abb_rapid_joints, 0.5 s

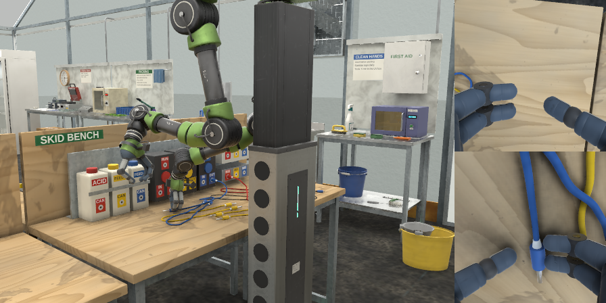R joints -42 3 68 -38 -56 -90, 419 28 5, 0 16 -99, -89 45 7, 27, tips 0 -22 130, 12 21 131, -12 21 131. L joints 9 -22 123 -43 -104 -114, 260 328 204, -26 0 -97, 0 100 0, 27, tips 0 22 130, 12 -21 131, -12 -21 131. Torso joints 830. Base. Camera -932 1218 546, 65 -74 -16, -75 -66 0
T_ROB_R: MoveAbsJ [-41.8,3.1,67.7,-38.0,-55.9,-90.3], vmax, fine, tool0;
T_ROB_R: g_MoveTo 26.6;
T_ROB_R: Set_thumb [0.0,-22.4,129.8];
T_ROB_R: Set_index [11.5,21.3,130.9];
T_ROB_R: Set_middle [-11.5,21.2,130.7];
T_ROB_L: MoveAbsJ [8.7,-21.6,123.1,-43.2,-104.2,-114.2], vmax, fine, tool0;
T_ROB_L: g_MoveTo 26.6;
T_ROB_L: Set_thumb [0.0,22.2,129.6];
T_ROB_L: Set_index [11.5,-21.5,130.8];
T_ROB_L: Set_middle [-11.5,-21.5,130.8];
Set_torso [829.6];
Set_base [0.0,0.0,0.0];

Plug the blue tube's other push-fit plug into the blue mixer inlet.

T_ROB_R: MoveAbsJ [-42.0,3.5,65.5,-38.7,-54.7,-88.9], vmax, fine, tool0;
T_ROB_R: g_MoveTo 12.1;
T_ROB_R: Set_thumb [0.0,-12.4,129.6];
T_ROB_R: Set_index [11.5,11.6,130.9];
T_ROB_R: Set_middle [-11.5,20.4,130.8];
T_ROB_L: g_MoveTo 27.1;
T_ROB_L: Set_thumb [0.0,22.5,129.7];
T_ROB_L: Set_index [11.5,-21.8,131.0];
T_ROB_L: Set_middle [-11.5,-21.8,131.0];
Set_base [0.1,0.0,0.0];
